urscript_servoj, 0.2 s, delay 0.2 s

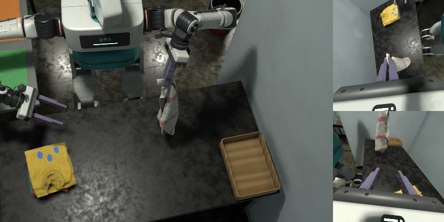R joints 111 87 -111 117 -37 54 -68, 408 -205 244, 21 84 -50, 98 -22 4, 67. L joints 139 52 -88 97 121 -99 -32, 417 207 474, 36 -27 -89, -93 -12 -34, 5. Torso joints 284. Base. Camera 1182 7 1882, -41 12 -90, 13 99 7
servoj([1.9371, 1.5261, -1.9299, 2.0358, -0.6510, 0.9393, -1.1845]) # right
rq_move(122) # right
servoj([2.4312, 0.9114, -1.5339, 1.6886, 2.1082, -1.7234, -0.5545]) # left
rq_move(245) # left
set_torso([0.284])
set_base([0.000, 0.000, 0.0000])

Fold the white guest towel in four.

servoj([1.9164, 1.5197, -1.9279, 2.0492, -0.5865, 0.9301, -1.2885]) # right
rq_move(128) # right
servoj([2.4521, 0.7899, -1.5026, 1.5968, 2.1240, -1.7233, -0.5096]) # left
rq_move(255) # left
